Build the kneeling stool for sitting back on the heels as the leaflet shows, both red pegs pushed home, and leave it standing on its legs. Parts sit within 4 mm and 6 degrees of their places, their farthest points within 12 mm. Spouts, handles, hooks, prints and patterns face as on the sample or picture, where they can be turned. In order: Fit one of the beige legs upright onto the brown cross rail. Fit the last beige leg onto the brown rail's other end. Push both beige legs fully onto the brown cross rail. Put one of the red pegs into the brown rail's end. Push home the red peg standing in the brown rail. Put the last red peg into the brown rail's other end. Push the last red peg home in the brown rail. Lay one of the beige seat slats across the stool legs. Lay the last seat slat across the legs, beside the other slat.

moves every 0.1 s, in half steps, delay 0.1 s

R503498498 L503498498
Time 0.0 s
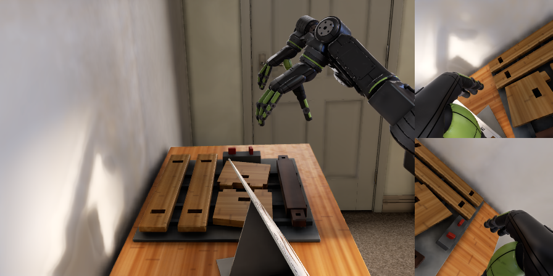C519 R558570597500600500400500499096t515488623i521606624m504606625r487607622l472604602e632569629 L543566483500600500600500501096t515512623i521394624m504394625r487393622l472396602e595556422

R503494498 L503494498
R502486499e500488500 L502486499e500488500
R502474499e500476500 L502474499e500476500
R502464496e500466500 L503464498e500466500
R503454498e499460498 L503456498e500460503
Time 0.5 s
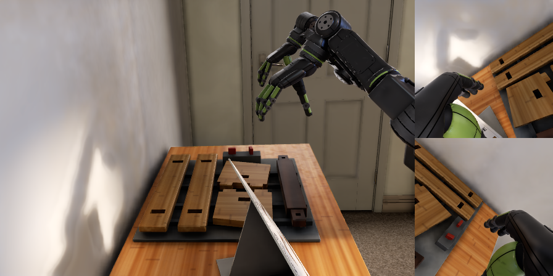C519 R558565597500600499400500499096t515488623i521606624m504606625r487607622l472604602e632564629 L543561483501600500600499501096t515512623i521394624m504394625r487393622l472396602e595551423

R503446498e496454498 L503448498e501454504
R503448498e498456497 L502450499e501454504
R502458499e500460500 L502458499e498460501
R502458499e500460500 L502458496e498462501
R503458498e500460500 L502460496e500462500
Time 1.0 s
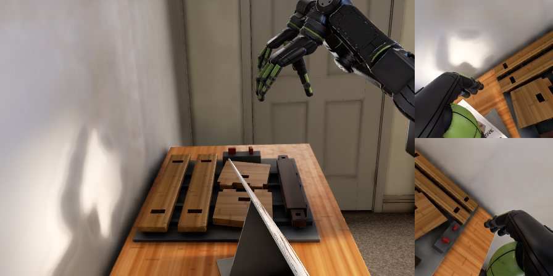C519 R558552597500600499400500499096t515488623i521606624m504606625r487607622l472604602e631552628 L543548483501600500600499501096t515512623i521394624m504394625r487393622l472396602e595539423

R503458498e500462500 L503460498e500462500
R503460498e500462500 L503460498e500462500
R503462498e500464500 L503462498e500462500
R503460498e500464500 L503460498e498462501
R503456498e500460500 L503458498e498460501
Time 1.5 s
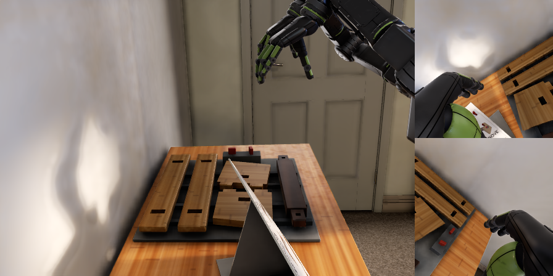C519 R558542597500600499400500499096t515488623i521606624m504606625r487607622l472604602e631542628 L543537483501600500600499501096t515512623i521394624m504394625r487393622l472396602e595528423

R502456499e500458500 L502458499e498460501
R500456497e500458500 L503458498e498460501
R503456498e500460500 L503456498e500458500
R503456498e500460500 L503456498e500458500
R503458498e500460500 L503456498e498460501
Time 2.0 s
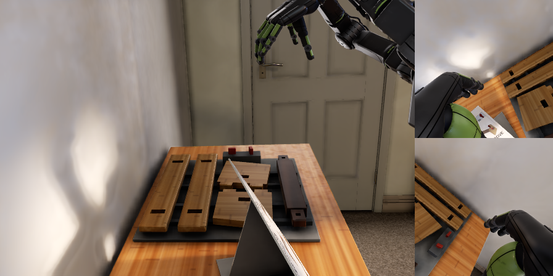C519 R558530597500600499400500499096t515488623i521606624m504606625r487607622l472604602e631530628 L543526483501600500600499501096t515512623i521394624m504394625r487393622l472396602e595517423

R503460498e500460500 L503460498e498462501
R503466498e502464503 L503468498e499466498
R503476498e502474503 L502478496e498476497
Le499490498
hold
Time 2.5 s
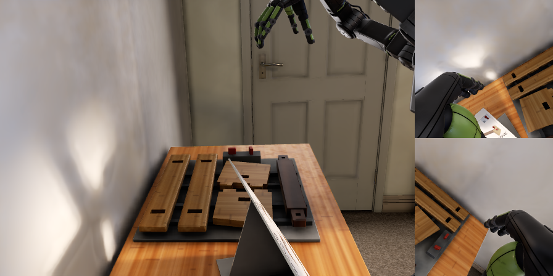C519 R558523597500600499400500499096t515488623i521606624m504606625r487607622l472604602e632522629 L543519483501600500600499501096t515512623i521394624m504394625r487393622l472396602e595509422

hold
hold
hold
hold
B507499497
B518497493
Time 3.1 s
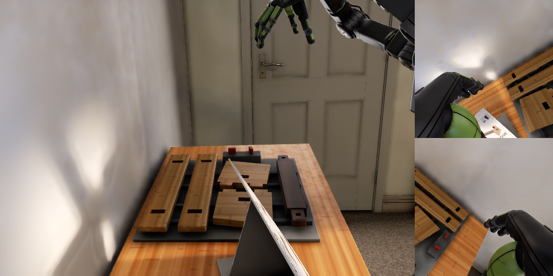C519 R558523597500600499400500499096t515488623i521606624m504606625r487607622l472604602e631522629 L543519483500600500600500501096t515512623i521394624m504394625r487393622l472396602e594509423

B527495489
B528494488
B521496491
hold
hold
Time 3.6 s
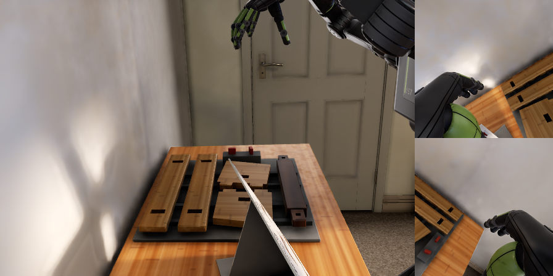C519 R546525604501600499400501503096t515488623i521606624m504606625r487607622l472604602e624522632 L527520490502600500600498498096t515512623i521394624m504394625r487393622l472396602e580509427

hold
L514492495
hold
hold
hold
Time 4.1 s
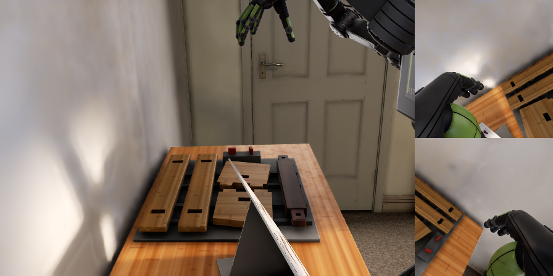C519 R550523603500600499400500503096t515488623i521606624m504606625r487607622l472604602e625522632 L531519489501600500600499498096t515512623i521394624m504394625r487393622l472396602e581509427

hold
hold
hold
R505496496 L505498496
R499500498 Li499500500m500510500r500504501
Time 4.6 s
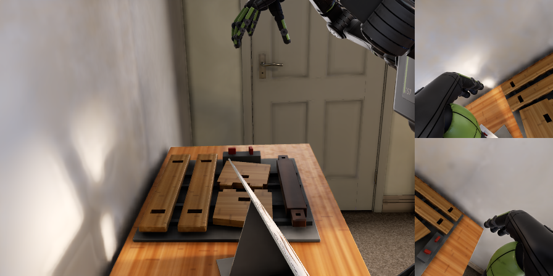C519 R550523603500600499400500503096t515488623i521606624m504606625r487607622l472604602e625522632 L531519489500600500600500498096t515512623i521394624m504394625r487393622l472396602e581509427

Li497500500m500534493r500524499l501512505
Li495500500m501555471r501558481l504543504
Li495500500m502549457r502560455l507563481
Lm502527461r503538450l506550456
Lm501508479l503522459
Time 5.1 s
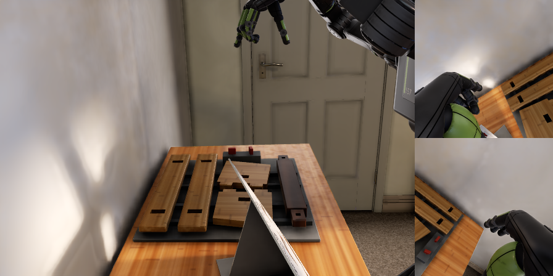C519 R549524603500600499400500503096t515488623i521606624m504606625r487607622l472604602e624522632 L530519489501600500600499498073t515512623i516395624m505453591r489457591l477452597e581509427

Lm501502493r501501489l500502478
L502498499m500500495r500500498l500499491
Lm500500496r500500496
R503500498t500504501i500496501m500495500r500495500l500497502 L502502499t500496501i500508501
R506514495t500512501i500488501m500488500r500488500l500491505 L505522506497500500500t500488502i500517502e502498499
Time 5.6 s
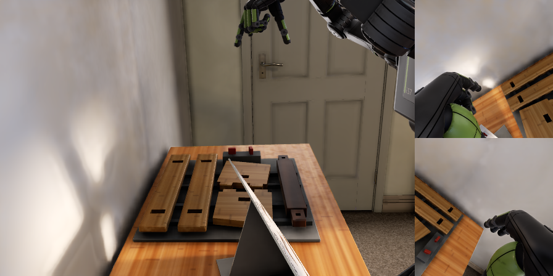C519 R549523603500600499400500503096t515488623i521606624m504606625r487607622l472604602e625523632 L530519490501600500600499498072t515512623i515395624m506456575r490460568l478461561e580509427

R510532493t500511501i500486501m500488500r500488500 L506552518494502499500t500488501i500516501e499504498
R513556490500502500500t500512500i500488500m500488500r500488500l501491504 L506582531491504502500t500487500i500513500
R514574489t500508501i500497500m500498500r500494500 L506606541488504501500t500490500i500505500
R516586488500502500500t500503500i500498500m500497500l500499501 L507616545488504501500t500489500i500506500
R519590488t500510500i500495500m500497500r500498500l500498501 L507618545488504501500t500492500i500509500m500500499r500499499l500500499
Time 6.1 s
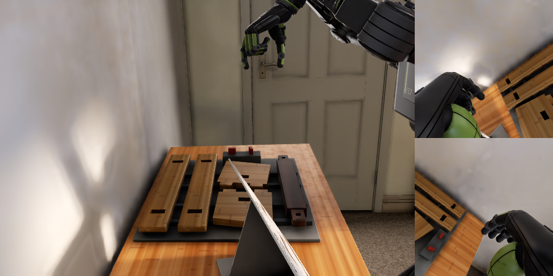C519 R552538601500600500400500504072t515504625i521590626m504592625r488590622l473593608e631531636 L531540497500600492600500495044t515494625i515415625m506456574r490460567l479461560e577516430

R519590485500502500500t501524498i500487500m500492500 L507618545488504501500t500498500i500503500m500501500
R521590484t500504500i500498500m500498500 L508616544488504501500t500497500i500504500m500501500
R519590485500502500500t500492500i500504500 L508618544488506501500t500499500i500498500m500500501
R518590487 L505618544488506501500
R519592485500502500500 L505618544488504501500
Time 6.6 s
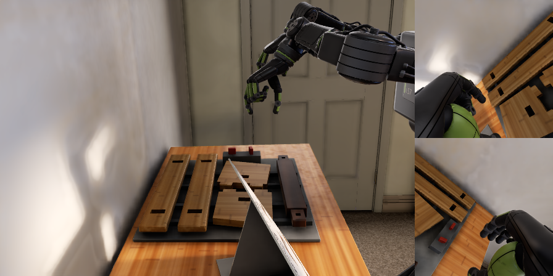C519 R556564598500600500400500506062t515510625i521586626m504588625r488589622l472591609e641539639 L532573510498598480600500491034t515488625i515420625m506457575r490459566l478461559e571529442

R519592485 L507618545488504501500
R518590487498502501500 L507616545488504501500e491576564
R518590487 L507616542488504501500
R518586487500502500500 L506614531490504503500e506580554
R518580487 L505606516492504503500e511594532
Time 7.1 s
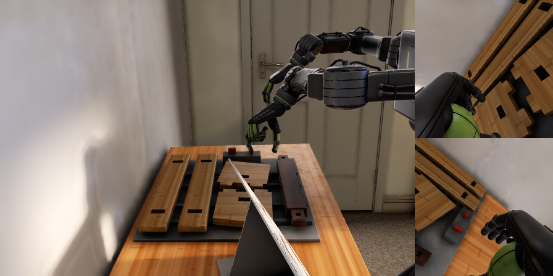C519 R560590595500600499400500507068t515506625i521588626m504589625r488589622l472591609e646542639 L533606522497595469599499487035t515488625i515419625m506456575r490459566l478461559e570548459

R514562489501502502500 L503588498e513588510
R511544492 L501566484e510558497
R508522494500502500500 L499534486e506528495
L501510494500500500500e503508500
hold
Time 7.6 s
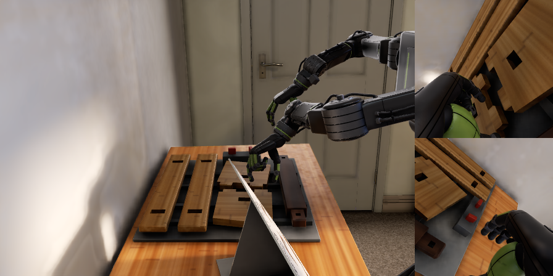C519 R563603593499600500400499509068t515506625i521588626m504589625r488589622l472591609e646543639 L533625521495594467599500486035t515488625i515419625m506456575r490459566l478461559e572562459

hold
hold
hold
R502496496 L502496496
R502494496 L504494495
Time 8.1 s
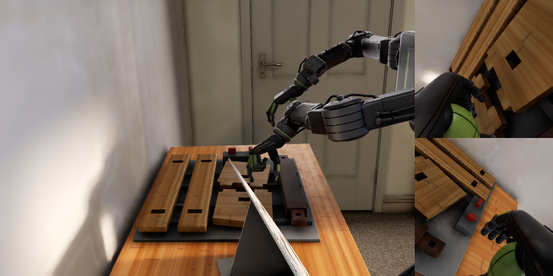C519 R563603593499600500400500509068t515506625i521588626m504589625r488589622l472591609e646543639 L533625521495594466599500486035t515488625i515419625m506456575r490459566l478461559e572562459

hold
hold
hold
L494512495
L487526490
L489530486
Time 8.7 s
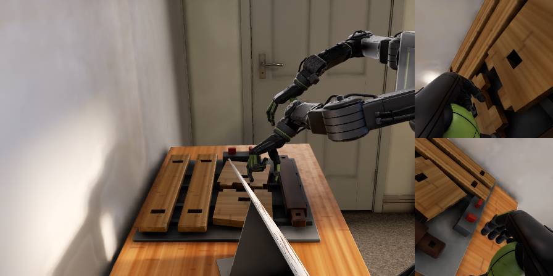C519 R563603593499600500400499509068t515506625i521588626m504589625r488589622l472591609e646543639 L532626520496594466599500486035t515488625i515419625m506456575r490459566l478461559e573563459

L494530485
L498528487
L500524490
L501512492
L502502496
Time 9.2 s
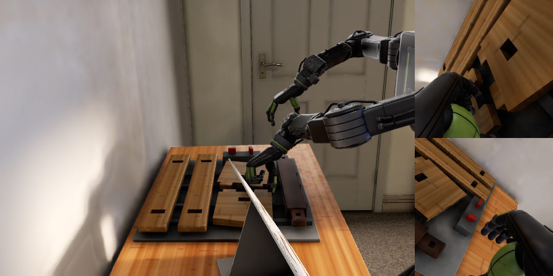C519 R563603593499600500400499509068t515506625i521588626m504589625r488589622l472591609e646543639 L530634518496594466599500486035t515488625i515419625m506456575r490459566l478461559e573566458

hold
hold
L505496496t500495500i500505500
L508496497
Li500505500
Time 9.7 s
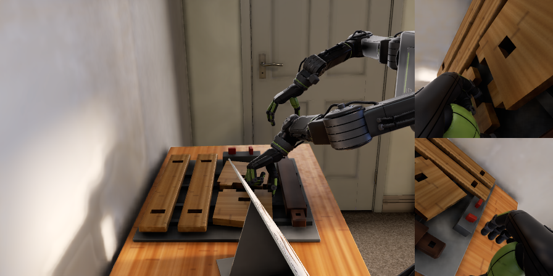C519 R563603593499600500400500509068t515506625i521588626m504589625r488589622l472591609e646543639 L531634517496594466599500486030t516485625i515423625m506456575r490459566l478461559e573566457

L503498498t499496500i500505500
Lt499496500i500505500
Lt500496500i500505500
Lt500499500i500501500
Lt501492499i501508499m500500498r500500499
Lt501484497i502515497m500500497r500500497l501499498
Lt501479495i502520495m500500497
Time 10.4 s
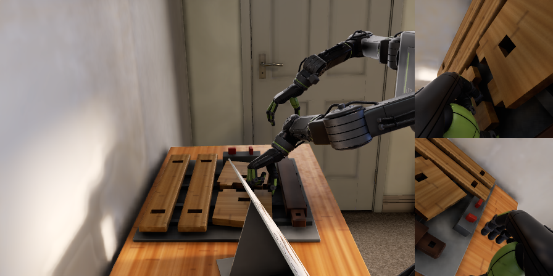C519 R563603593499600500400500509068t515506625i521588626m504589625r488589622l472591609e646543639 L531634517496594466599500486025t515482625i515428626m506456573r490459565l479461559e573566457

Lt501479495m500500497r500500497l501499497
Lt501477494i502521494m500500497r500500497
Lt501483497i501515497m500500497l500500498
L503494498502500499500t501488498i501509498m500500497r500500497l500500498
L500478490512500496500m500500497l500500498
L497460482522500493500t502487498i501510498m500500497r500499497l500499498
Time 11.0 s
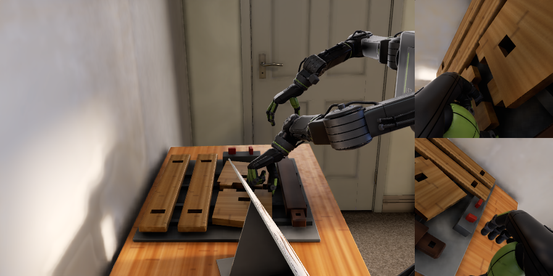C519 R563603593499600500400500509068t515506625i521588626m504589625r488589622l472591609e646543639 L531633517497595470599499486025t515482625i515428625m506456567r490459560l479460554e573565454

L493444470533500490500t501486498i501511498m500500497l500499498
R501498492 L493434465539500488500t501486497i502513497m500500497r500499498l500499498
R499502473 L491430459540500487500t501484497i502515497m500499498r499499498l500499498
R499508448500498500500 L491434454540500487500t500483496i502517496m500499498
R495514421e420498488 L488438451539500488500t500481495i502519495r499499499
